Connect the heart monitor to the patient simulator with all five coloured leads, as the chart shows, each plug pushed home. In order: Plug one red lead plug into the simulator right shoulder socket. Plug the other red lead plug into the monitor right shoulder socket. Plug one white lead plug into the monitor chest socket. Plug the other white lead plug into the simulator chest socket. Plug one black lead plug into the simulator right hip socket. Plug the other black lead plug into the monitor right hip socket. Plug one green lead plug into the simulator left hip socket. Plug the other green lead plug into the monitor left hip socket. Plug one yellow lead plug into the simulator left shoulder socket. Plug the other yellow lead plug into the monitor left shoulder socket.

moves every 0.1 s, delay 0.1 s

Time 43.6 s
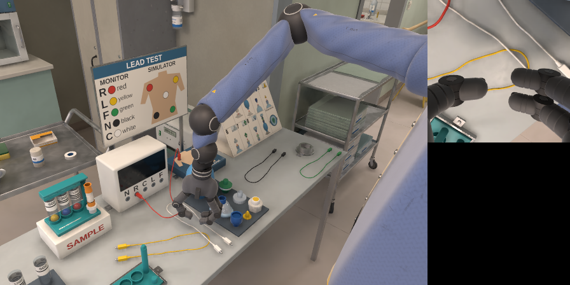C530 R491692461494600496600505497023t500476659i515522660m485522660e563546524

R524507484494470492500e492497494
R524507484494470493500
R520509485493470494500
R516512488492471495500
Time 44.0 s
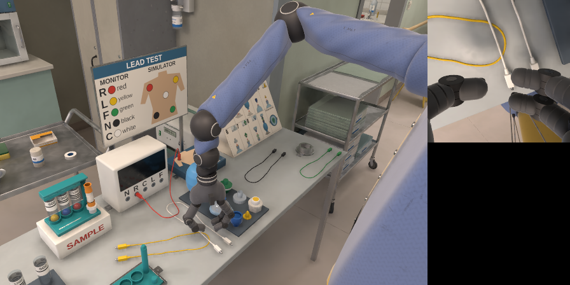C530 R501695454508599488591497541023t500476659i515522660m485522660e559545521

R510514493493473497500
R504514496494477499500
R501509497496487500500
hold
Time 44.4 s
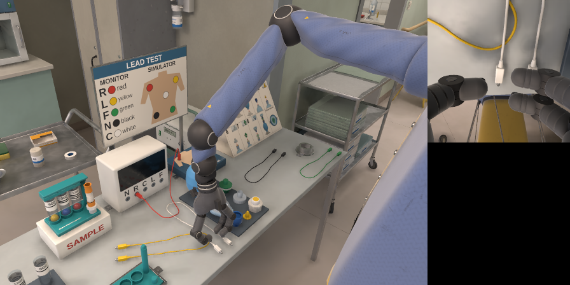C530 R504701452515597483574500568023t500476659i515522660m485522660e556546519

hold
hold
R501507499t500502500i500499500m500499500
R502515498500502501500t500505498i500497499m500496499
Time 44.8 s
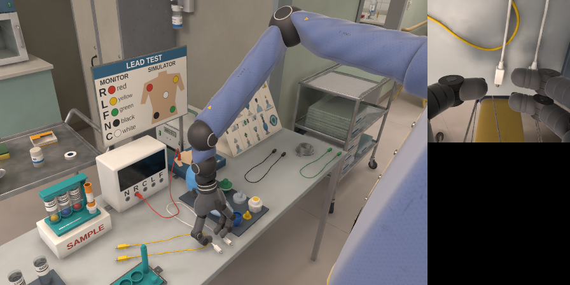C530 R504702452515597483573501568023t500477659i515522660m485522660e556548519

R502518497t500502499i500499499m500499499
R501516498t500505498i500496499m500496499
R501512498500501500500t500499500i500499500m500499500e505523504
R500508499t500503499i500497499m500497499e509522506
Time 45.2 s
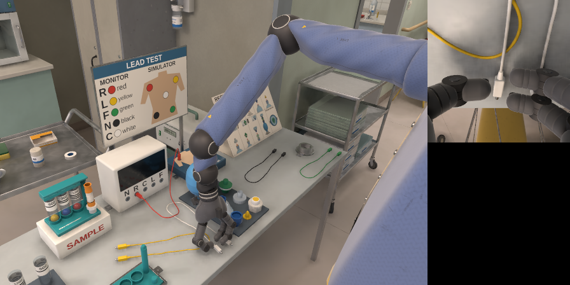C530 R505709452514597482574501567016t500481657i515519659m485519659e556553520

R501505500t500498501i500501501m500501501e504515503
hold
R500499498
Rt500503501i500497501m500497501
